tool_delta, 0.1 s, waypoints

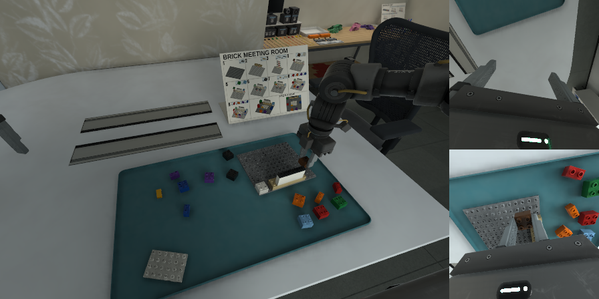R 277 514 475, -1 100 0, 39 1 -92, 30. L -409 274 226, 0 100 0, -19 0 -98, 110. Base. Camera 582, 0 70 72, 100 0 0

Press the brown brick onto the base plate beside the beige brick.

R498498499500500499470 L497500501500500500500 B489500470
